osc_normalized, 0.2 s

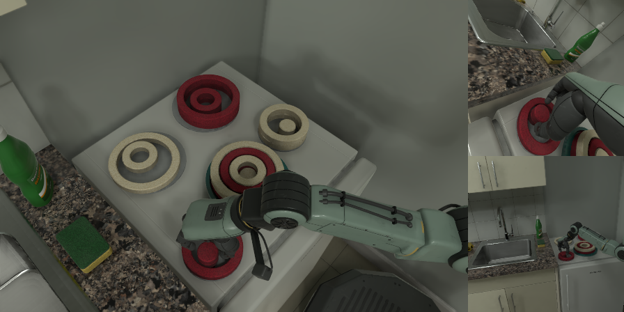R 543 282 908, 0 -1 -100, 93 38 0, 32, tips 20 21 148, 20 91 150, 8 52 89, -13 48 80. Base. Camera 358 485 1614, 32 -49 -81, -81 -59 3

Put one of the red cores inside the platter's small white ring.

[0.000, 0.001, -0.017, 0.000, 0.000, 0.000, 0.47, -0.001, 0.013, 0.000, 0.000, 0.000, 0.000, 0.000, 0.000, 0.000, 0.000, 0.000, 0.000, 0.000, 0.000, 0.000]
